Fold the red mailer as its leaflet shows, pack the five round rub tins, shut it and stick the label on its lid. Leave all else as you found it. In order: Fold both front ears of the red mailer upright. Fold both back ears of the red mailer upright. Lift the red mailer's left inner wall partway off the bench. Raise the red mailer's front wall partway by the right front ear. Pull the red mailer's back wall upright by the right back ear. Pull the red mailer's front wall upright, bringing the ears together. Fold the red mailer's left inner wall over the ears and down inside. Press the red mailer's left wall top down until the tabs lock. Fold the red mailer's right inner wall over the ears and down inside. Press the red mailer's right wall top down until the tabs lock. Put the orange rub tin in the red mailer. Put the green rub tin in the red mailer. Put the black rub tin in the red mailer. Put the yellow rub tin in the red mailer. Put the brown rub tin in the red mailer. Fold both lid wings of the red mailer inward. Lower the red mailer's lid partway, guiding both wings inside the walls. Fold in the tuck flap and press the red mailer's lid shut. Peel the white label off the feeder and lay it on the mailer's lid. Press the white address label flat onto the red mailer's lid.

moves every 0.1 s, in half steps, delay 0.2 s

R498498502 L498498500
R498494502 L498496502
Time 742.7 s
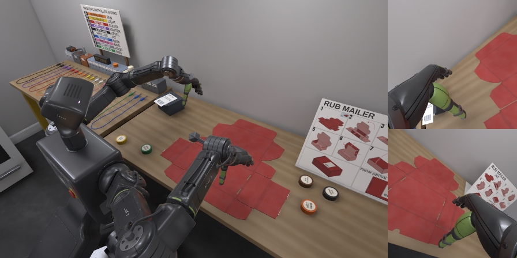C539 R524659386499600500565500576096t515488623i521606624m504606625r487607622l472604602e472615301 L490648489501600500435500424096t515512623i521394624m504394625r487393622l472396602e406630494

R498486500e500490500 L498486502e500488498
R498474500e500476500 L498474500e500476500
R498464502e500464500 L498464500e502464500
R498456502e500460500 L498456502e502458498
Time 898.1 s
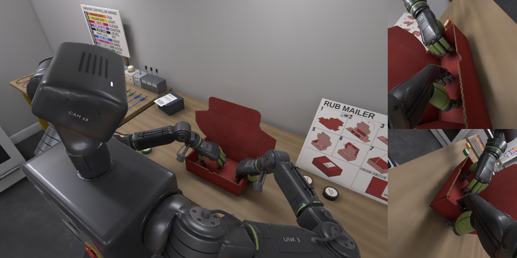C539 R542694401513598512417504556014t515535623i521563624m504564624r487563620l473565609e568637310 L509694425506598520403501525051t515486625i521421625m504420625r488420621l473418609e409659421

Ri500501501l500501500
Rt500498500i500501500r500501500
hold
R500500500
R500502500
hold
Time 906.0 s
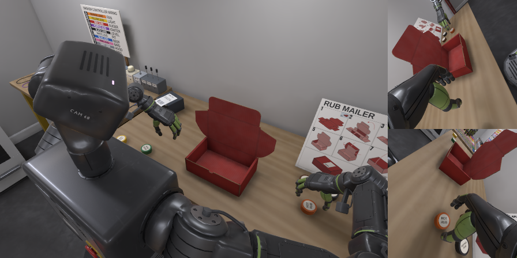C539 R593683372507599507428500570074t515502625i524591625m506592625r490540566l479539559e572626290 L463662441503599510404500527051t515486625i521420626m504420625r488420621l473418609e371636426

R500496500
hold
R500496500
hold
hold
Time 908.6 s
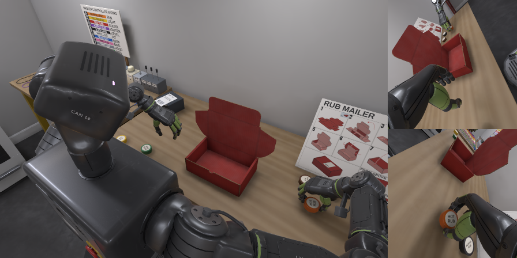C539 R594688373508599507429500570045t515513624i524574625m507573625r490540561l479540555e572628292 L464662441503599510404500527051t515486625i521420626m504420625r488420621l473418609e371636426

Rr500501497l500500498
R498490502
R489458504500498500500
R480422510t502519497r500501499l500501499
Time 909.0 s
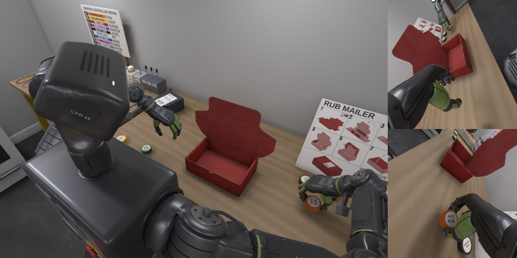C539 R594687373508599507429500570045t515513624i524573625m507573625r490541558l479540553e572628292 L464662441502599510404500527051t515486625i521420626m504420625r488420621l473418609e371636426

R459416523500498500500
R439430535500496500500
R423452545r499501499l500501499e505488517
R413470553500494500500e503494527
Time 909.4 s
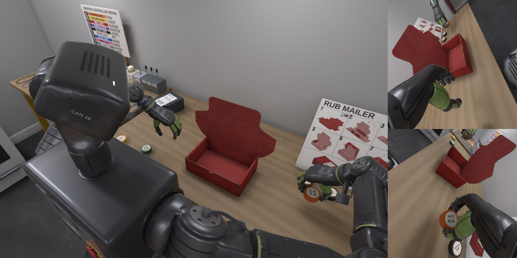C539 R590675376508599508428500569045t515513624i524573625m507573625r490542557l478541552e573624291 L464661441502599510404500527051t515486625i521420626m504420625r488420621l473418609e371636426

R407484554500494502500
R406492556502494502500
R407498554502494500500
R404498555500494500500
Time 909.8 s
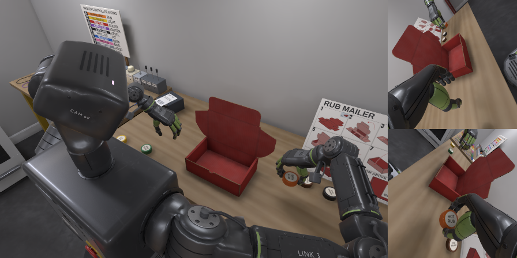C539 R572668387507599507425501566045t516513624i524573625m507573625r489543556l478542551e574623296 L463661441502599510404500527051t515486625i521420626m504420625r488420621l473418609e371636426

R407498554500494500500
R406496556502494500500e490510563
R407496554502494500500e488506567
R407498554500494500500e483506570
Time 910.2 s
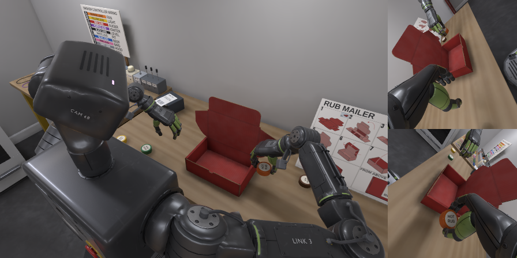C539 R552668398507599507422500563045t516513624i524573625m507573625r489543556l478542551e573626308 L463662441502599510404500527051t515486625i521420626m504420625r488420621l473418609e371636426

R407498554500494500500e478508573
R411500553502494500500e475508571
R418516548502494500500
R432536538
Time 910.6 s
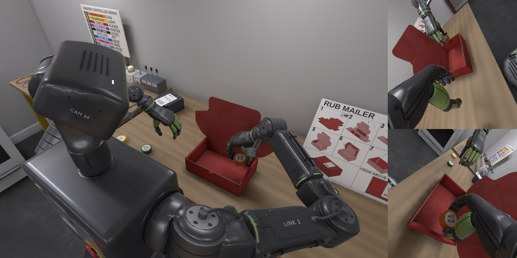C539 R532668411506599508419501559045t516513624i524573625m507573625r489543556l478542551e569628323 L463662441503599510404500527051t515486625i521420626m504420625r488420621l473418609e371636426

R459560521
R487576506
R498584498502498500500
R501580496
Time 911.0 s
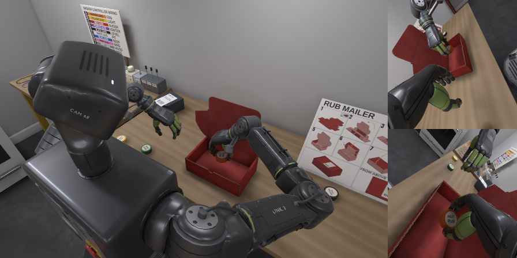C539 R517675419506599508418501557045t516513624i524573625m507573625r489543556l478542551e563632334 L463662441503599510404500527051t515486625i521420626m504420625r488420621l473418609e371636426

R501562496
R500538498
R500518498
hold
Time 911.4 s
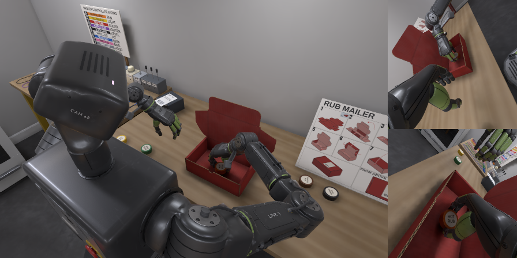C539 R517692419506599509417500556045t516513624i524573625m507573625r489543556l478542551e559640333 L463662441503599510404500527051t515486625i521420626m504420625r488420621l473418609e371636426

hold
hold
Lt500501500i500499500
Lt500506501i500493501m500496501r500506499l500501500
Lt500516501i501487501m501487501r500526487l502517498
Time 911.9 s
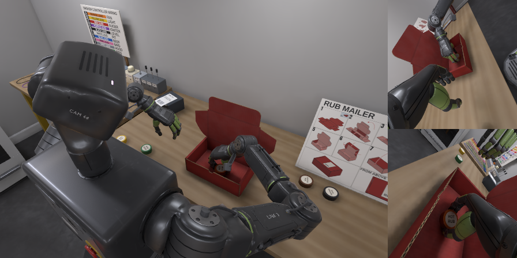C539 R517694420506599509417500556045t515513624i524573625m507573625r489543556l478542551e559641332 L463662441503599510404500527051t515486625i521420626m504420625r488420621l473418609e371636426

Lt500521499i502480499m502479500r501536468l505537483
Lt501519497i502482497m502479499r502529454l506539461
Lr502511463l504521457
Lt500505499r501502480l501505474
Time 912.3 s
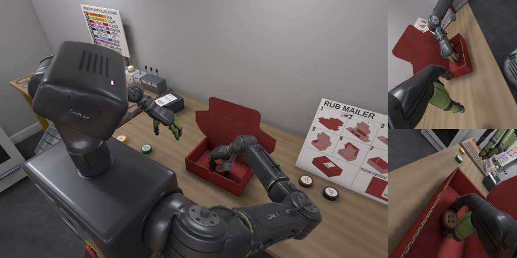C539 R517694420506599509417500556045t515513624i524573625m507573625r489543556l478542551e559641332 L463662441503599510404500527088t515504625i523401626m506403626r489454597l476450598e371636426

hold
Lr500500498l501500498
Rt501512499i499494499m500495499 L485500503500502500500t500488502i500508500m500509500r500500498l500499496
Rt500502500i500499500m500499500 L447508521498508500500t500487501i500510500m500512500
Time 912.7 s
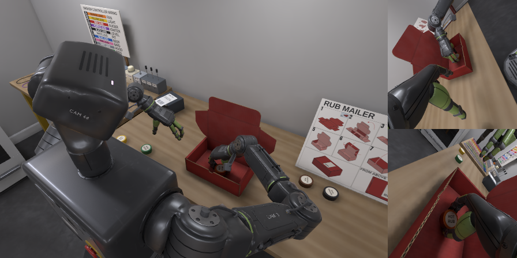C539 R517694420506599509417500556045t515513624i524573625m507573625r489543556l478542551e559641332 L463662441503599510404500527096t515512623i523397625m506394626r490460568l479462563e371636426

R501500496t500498500i500502500m500502500 L417518533496512501500t500488501i500509500m500511500
Rt500496500i500504500m500504500 L405524539496512501500t500497501i500498500m500501500
R501484496t500493500i500510500m500511500r500499502l500499501 L412532535496512501500t500507499i501500500m500502500
R502446498t500487500i500517500m500518500 L421542530496512501500t500504498i500502499m500503499
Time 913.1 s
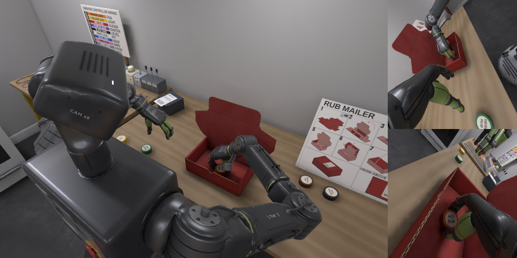C539 R517694419506599509417500556049t515510624i524575625m507574625r489543556l478542551e559641332 L451665446503600508406500533077t515498627i523407626m506406626r490460566l479461559e363632423

R502412498t500493500i500513500m500514500r500498506l501498505e519458508 L434554524498510502500m500503500
R500400498t500498500i499507500m500507500r500499504l501499503e521450510 L454568518500506502500i500501500
R506404489500502500500l501499505 L472566509500504502500t500497499
R522420471498508500500r500500502l501499504 L487538502t500493501i500504501m500504500
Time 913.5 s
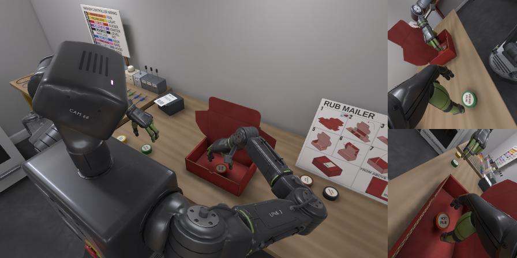C539 R517684420506599509417500556076t515500625i524590626m507591625r490541559l478540553e561637333 L436673452503600505408501540079t515502625i523408625m506408625r490460566l479461559e354626418

R539440452500512500500l501499504 Lt500497500i500501500m500501500
R552464437500514502500r500500502 Li500499500m500499500
R556482429500516502500r500500502
R556490429500518500500r500500502
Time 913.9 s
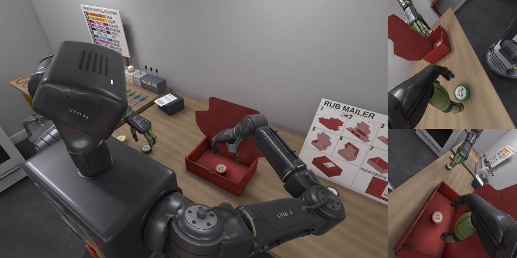C539 R523667413507599509421500561076t515501625i523592626m507592626r490540563l479539559e567629328 L432682454503600505409500542073t515497625i524410626m506410625r490460566l479461559e354628416

R556488431500518500500r500500502
R556490431498516500500
R558488429498516500500
R558490429500516500500
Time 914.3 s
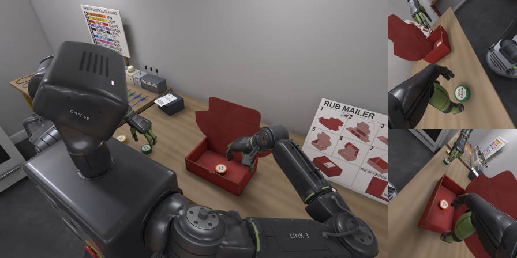C539 R534665400507599508429500570076t515501625i523592626m507592626r490540565l479539559e572626310 L433682454502600505409500541075t515498624i524408626m506408626r490460566l479461559e354628416

R558490431500516500500e504466415
R556490429498518500500e498466414
R548490440500516500500e492472431
R524494468
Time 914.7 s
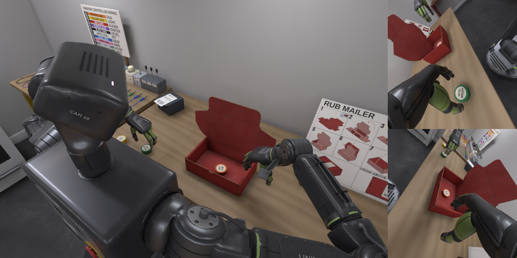C539 R548662383509599507439500579076t515501625i523592626m507592626r490540566l479539559e574621291 L433682454502600505409500541075t515498624i524408626m506408626r490460566l479461559e354628416

R508496491
R500498500
hold
hold
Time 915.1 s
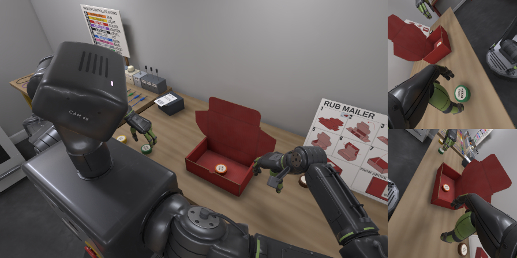C539 R553661377509599506444500583076t515501625i523592626m507592626r490540566l479539559e573617281 L433682454502600505409500541075t515498624i524408626m506408626r490460566l479461559e354628416

hold
R501500496 L501496496
R501500496
hold
hold
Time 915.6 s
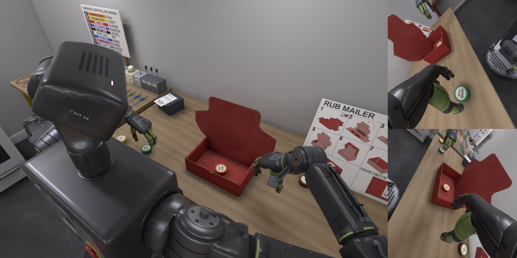C539 R553662377509599506443500582076t515501625i523592626m507592626r490540566l479539559e573617281 L433682453502600505409500541075t515498624i524408626m506408626r490460566l479461559e354628416

L500526498t500494500i500504500m500505500
L500550498
L500554498t500495500i500504500m500505500
L500538500t500495500i500504500m500505500
L498524498t500495500i500504500m500505500
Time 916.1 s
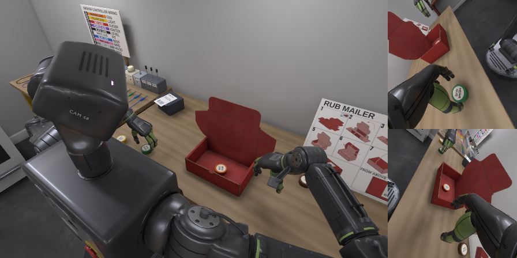C539 R553662377509599506443500582076t515501625i523592626m507592626r490540566l479539559e573617281 L433688453502600505409500541067t515494624i524412626m506412626r490460566l479461559e355631416

L498512498t500495500i500504500m500505500
Lt500496500i500504500m500505500
Lt500496500i500504500m500505500
Lt500496500i500505500m500505500
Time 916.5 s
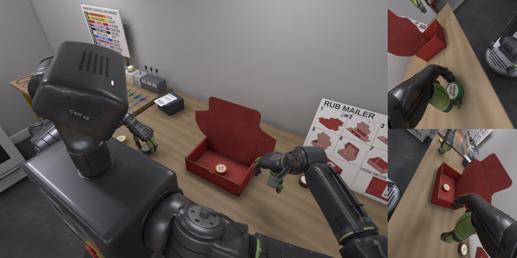C539 R553662377509599506443500582076t515501625i523592626m507592626r490540566l479539559e573617281 L433694454502600505409500541057t515488624i524416626m506418626r490460566l479461559e356634415

Lt500501500i500505500m500505500
Li500505500m500500499
L500494498i500506500
Li500506500
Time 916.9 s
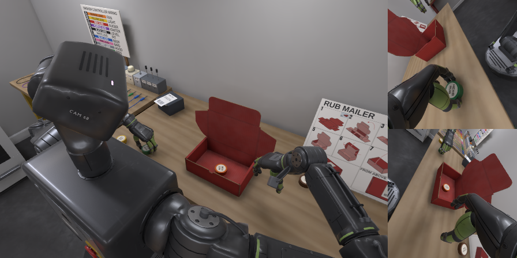C539 R553662377509599506443500582076t515501625i523592626m507592626r490540566l479539559e573617281 L433694454502600505409500541049t515486624i524422626m506422626r490460566l479461559e356634415

L498492498i500506500
L498488498t500493500i500502499m500503500
L498480498t501485498i499504498m500506499r500500497l500500498
L500468500t501480497i499506498m500508498l501500497
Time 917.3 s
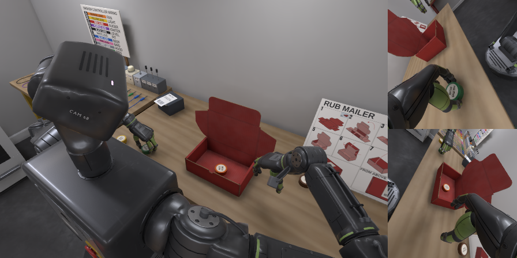C539 R553662377509599506443500582076t515501625i523592626m507592626r490540566l479539559e573617281 L433693453502600505409500541049t515488624i524428626m506422625r490460566l479461559e356634415

L500462500t500486498r500500497
L500474498t500490498i500507499m500507499r500500497l501499497
L498490498t500493499i500507500m500506500r500500497
Lt499504503i501499502m500501503r500500504l500500504
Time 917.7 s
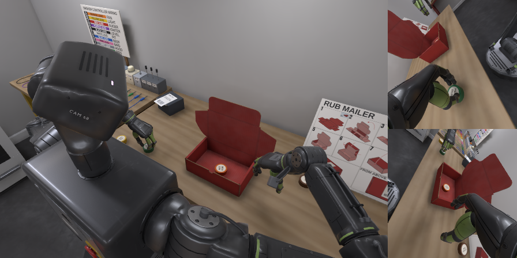C539 R553662377509599506443500582076t515501625i523592626m507592626r490540566l479539559e573617281 L433688454502600505409500541024t516470622i523434624m506429623r490460563l479461557e355631416

Lt499505503i501499502m500501502
Lt499502502i501502501m500503501
Lt500496500i500505500m500505500
L500498500t500495500i500505500m500505500
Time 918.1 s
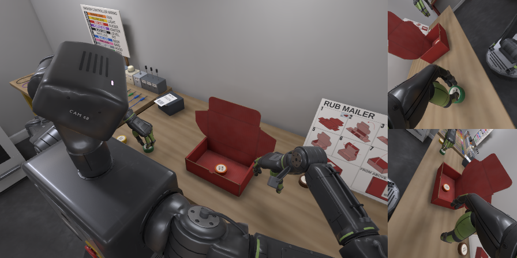C539 R553662377509599506443500582076t515501625i523592626m507592626r490540566l479539559e573617281 L433687454502600505409500541020t515470624i524437625m506433625r490460565l479461559e355631416

R498498500 L502498502t500496500i500505500m500505500
Lt500496500i500505500m500505500
L500498500t500496500i500506500m500505500
Lt500496500i500505500m500505500
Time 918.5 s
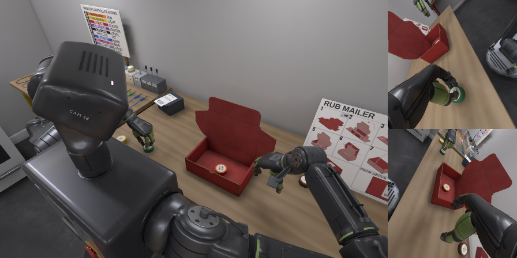C539 R553662377509599506443500582076t515501625i523592626m507592626r490540566l479539559e573617281 L433687454502600505409500541011t515466624i524442626m506439625r490460566l479461560e355631416

Lt500496500m500505500
Lt500508500i500490500m500492500
Lt500521500i500478501m500481500
Lt500531500i502466500m500468500
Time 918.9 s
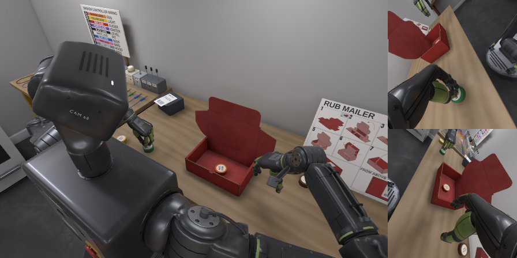C539 R553662377509599506443500582076t515501625i523592626m507592626r490540566l479539559e573617281 L433687454502600505409500541000t515461624i524449626m506446625r490460566l479461560e355631416

Lt500528499i500471499
Lt500518500i499482499m500482500
hold
Lm500496500
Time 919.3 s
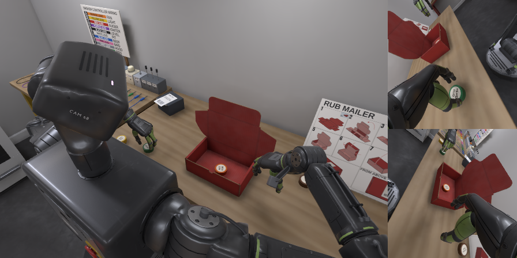C539 R553662377509599506443500582076t515501625i523592626m507592626r490540566l479539559e573617281 L433687454502600505409500541059t515490625i525416626m506416626r490460566l479461560e355631416

hold
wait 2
L498494498
L498492498
L500490498
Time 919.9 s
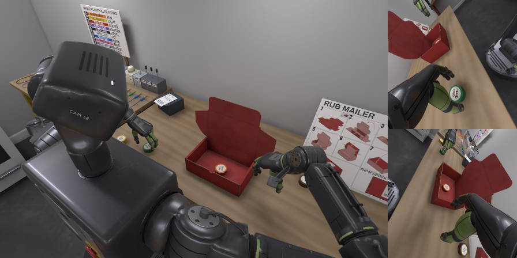C539 R553662377509599506443500582076t515501625i523592626m507592626r490540566l479539559e573617281 L433687454502600505409500541075t515499625i524409626m506408626r490460566l479461560e355631416

L500488498
L500486500
L498488500
L498490498
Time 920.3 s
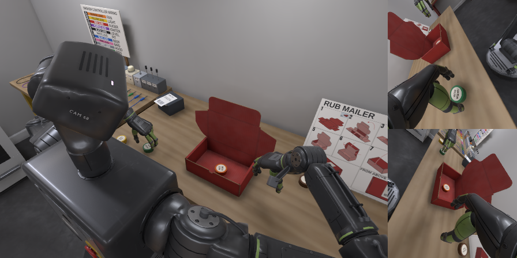C539 R553662377509599506443500582076t515501625i523592626m507592626r490540566l479539559e573617281 L433685454502600505409500541075t515499625i524409626m506408626r490460566l479461560e355631416

L498490498
L500490498
L500492498
hold
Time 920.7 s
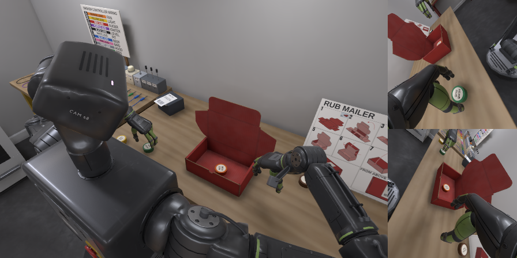C539 R553662377509599506443500582076t515501625i523592626m507592626r490540566l479539559e573617281 L433683454502600505409500541075t515499625i524409626m506408626r490460566l479461560e355630417

hold
L507526507m500502500
L511552516t500497500i500503500m500505500
L510554512
